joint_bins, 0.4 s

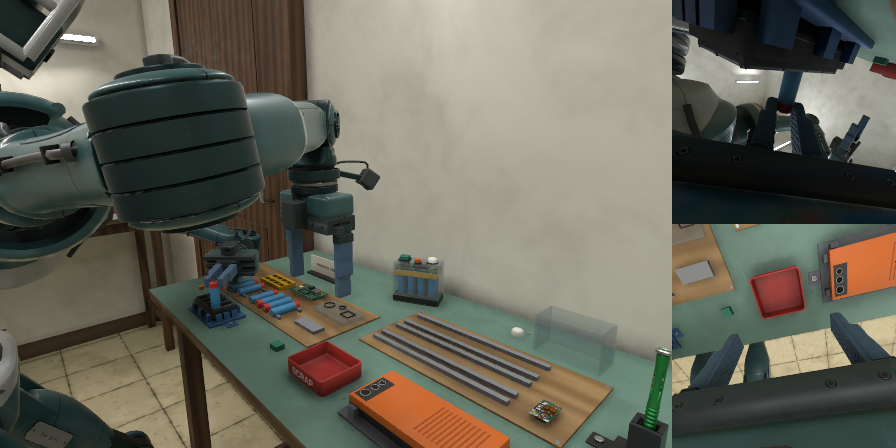R joints 114 79 -106 122 -82 94 -136, 357 -337 158, 0 0 -100, 0 -100 0, 99. L joints 62 28 -89 82 -25 76 -104, 326 -24 76, -70 -71 -9, 71 -70 0, 17. Torso joints 345. Base. Camera 47 -775 347, 61 77 -21, 78 -62 -3

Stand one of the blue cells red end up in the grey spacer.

128 128 128 128 128 128 128 229 131 130 130 133 129 127 132 73 128 128 128 128
